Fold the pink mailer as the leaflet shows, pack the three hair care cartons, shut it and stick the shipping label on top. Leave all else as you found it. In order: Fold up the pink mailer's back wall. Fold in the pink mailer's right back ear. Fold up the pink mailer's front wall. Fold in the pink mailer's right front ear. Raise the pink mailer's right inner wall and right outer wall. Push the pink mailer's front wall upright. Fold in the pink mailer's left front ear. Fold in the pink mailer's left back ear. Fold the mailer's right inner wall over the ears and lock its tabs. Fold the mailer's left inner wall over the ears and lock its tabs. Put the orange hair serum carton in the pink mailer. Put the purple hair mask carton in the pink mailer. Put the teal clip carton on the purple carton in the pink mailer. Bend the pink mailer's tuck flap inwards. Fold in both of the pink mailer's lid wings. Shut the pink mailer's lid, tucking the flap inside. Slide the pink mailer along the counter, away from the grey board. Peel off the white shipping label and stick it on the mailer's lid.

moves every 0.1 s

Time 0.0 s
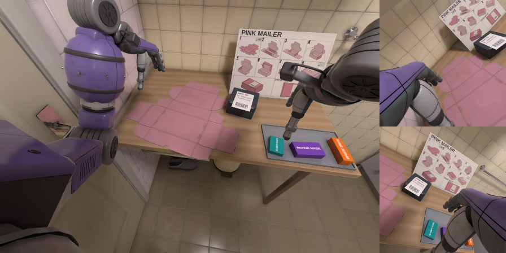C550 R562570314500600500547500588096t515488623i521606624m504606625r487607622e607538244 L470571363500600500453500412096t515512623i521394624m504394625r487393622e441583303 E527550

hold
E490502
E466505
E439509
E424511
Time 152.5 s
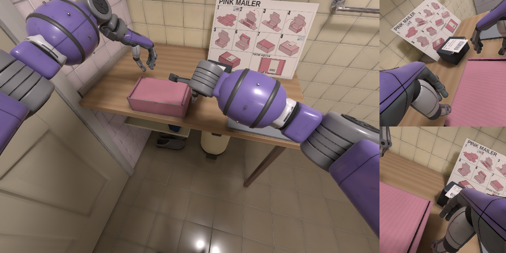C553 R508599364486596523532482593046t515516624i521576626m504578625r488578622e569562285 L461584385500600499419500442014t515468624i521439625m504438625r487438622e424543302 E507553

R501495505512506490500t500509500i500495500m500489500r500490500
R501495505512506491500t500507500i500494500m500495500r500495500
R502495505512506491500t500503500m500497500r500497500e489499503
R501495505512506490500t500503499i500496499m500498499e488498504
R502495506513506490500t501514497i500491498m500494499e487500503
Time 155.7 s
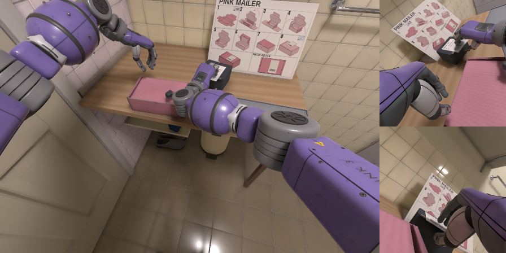C553 R520597387537564568531423556020t515529624i521563626m504565625r488565622e544562288 L461584385500600499419500442014t515468624i521439625m504438625r487438622e424543302 E507553

Rt500504500i500494500m500495500r500495500
Rt500504500i500493500m500495500r500495500
Rt500504500i500493499m500495500r500495500
Rt500504500i500493499m500495500r500495500
Rt500504500i500499499m500495500r500495500
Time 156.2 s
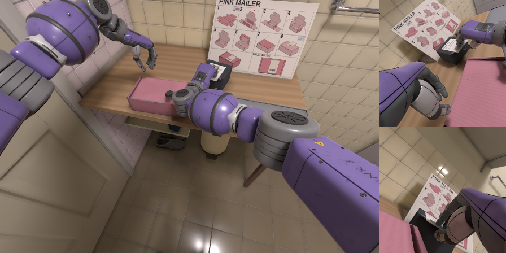C553 R520597387537564568531423556007t515535624i521555626m504557625r488558622e544562288 L461584385500600500419500442014t515468624i521439625m504438625r487438622e424543302 E507553

Rt500505500m500495500r500494500
Rm500499499r500495500
Rt500504499i500497500m500498499r500494500
Rt501508497i499494499m500496498
Rr500497499
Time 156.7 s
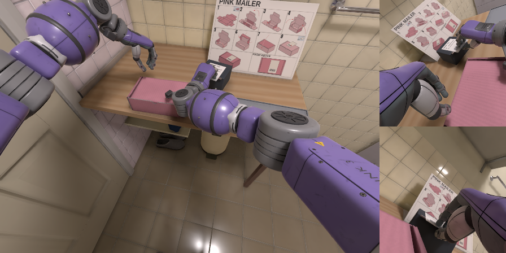C553 R520597387537563568531423556005t515536625i521554626m504556626r487552623e544562288 L461584385500600500419500442014t515468624i521439625m504438625r487438622e424543302 E507553

R501500500r500497498
R499495498
R498487495t501508498i500496498r501497499
R496479492t500508498i500494498m500497499
R494474490t500507498i500493498
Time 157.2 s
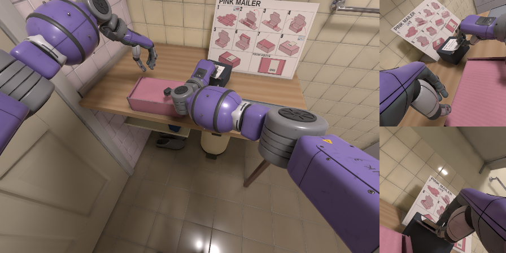C553 R519592385537564568531423556000t516540624i521552625m504553625r488550622e548561289 L461584385500600499419500442014t515468624i521439625m504438625r487438622e424543302 E507553

R495470491t500507498i500493498m500497499
R495468490t500509497i499492497m500496498r500499499e511486506
R493463486t500511496e511483506
R491462484t500512496i499492497e508484505
R494476490
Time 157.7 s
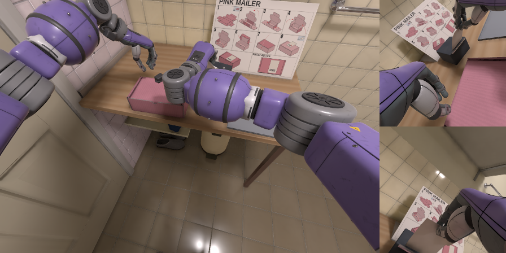C553 R515573378537564568531423556000t515541624i520551625m504552625r488548620e554554292 L461584385500600500419500442014t515468624i521439625m504438625r487438622e424543302 E507553

R498493497
hold
hold
R479501492503496499500
R457503483505492498500
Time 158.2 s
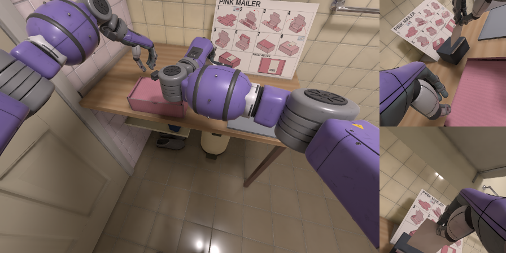C553 R511571376536562569529422555000t515541624i521551625m504552625r488548620e552554292 L461584385500600499419500442014t515468624i521439625m504438625r487438622e424543302 E507553

R450504480505491497500e475506499
R450504480506491498500e473509497
R451504480506492498500e472514493
R451506481505492498500e471518489
R462510489505493498500e475517489
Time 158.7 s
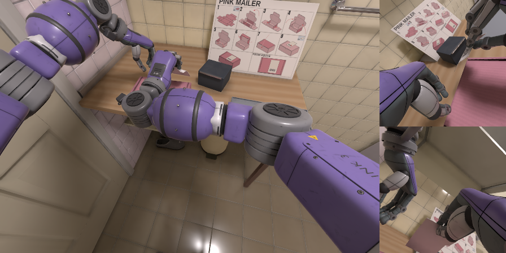C553 R484573366527553580517415550000t515541624i521551625m504553625r488548620e538560289 L461584385500600499419500442014t515468624i521439625m504438625r487438622e424543302 E507553

R471517494504494499500
R485521494
R493523489e494516490 L503500499
R497523486e497520487 L517501493
R498522486e498518488 L532502487
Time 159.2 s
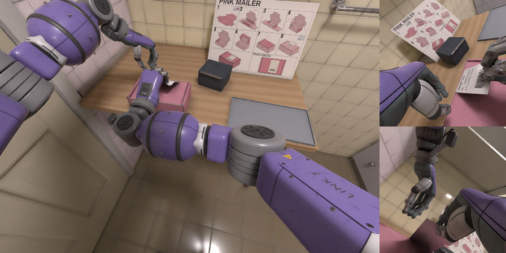C553 R475584361523550583514413548000t515541624i521551625m504552625r488548620e531569283 L464584383500600500419500442014t515468624i521439625m504438625r487438622e424544302 E507553

R499522490e497515489 L538503485
R499522494e496515488 L537507486500499500500
R499513498e496510491 L524517491
L511528495
L503528498
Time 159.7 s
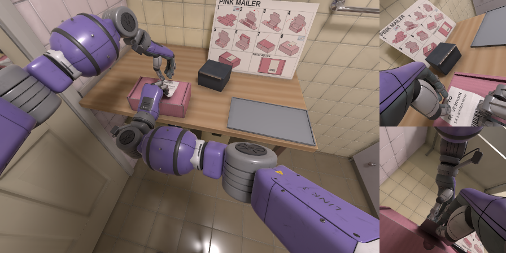C553 R474592358523550583514413548000t515541624i521551625m504552625r488548620e529575278 L479591378500600500419500441014t515468624i521439625m504438625r487438622e424549300 E507553

L501522500
L500512500
Rt500510496i499491496m501495498
hold
Li500498500
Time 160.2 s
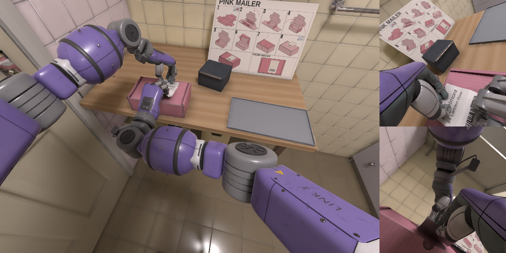C553 R474592358523550583514413548000t515540624i520551625m504552625r488548620e529575278 L479596378501600500419501441013t514468624i521440625m504439625r487438622e425552300 E507553

Rt500508497i500494497m500497499 Lt501500500
Rt500503499i500498499m500499499
Rt500499500i500501500m500501500r500501500
Rt500499500i500501500m500502500r500502500 Li500499501m500499501
Rt500498500i500502500m500503500r500503500
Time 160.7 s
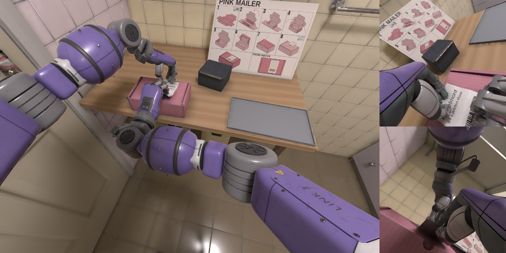C553 R474592358523550584514413548000t515539624i520552625m505553625r488549620e529575278 L479596378501600500419501441014t515468624i521439625m504439625r487438622e425552300 E507553

Rt500498500i500503500m500503500r500503500
Rt500494500i500508500m500506500r500508500 Lm500498501
Rt500493500i500508500m500506500r500509501 Li501498501
Rt501493500r500509501 Lt502500501
Rt501495500m500503501
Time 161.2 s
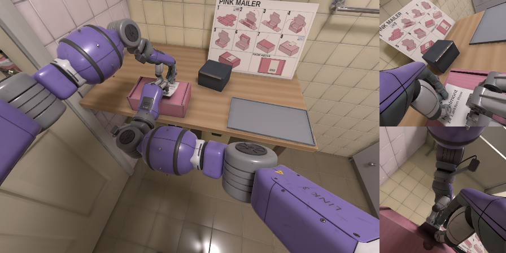C553 R474592358523550584514413548014t515531624i520560625m504560625r488559621e529575278 L479596378501600500419501441013t515468624i521439626m504439625r487438622e425552300 E507553

Rt501497500i501501501
hold
Lm499498501
Rt500501500 Li500497500
hold
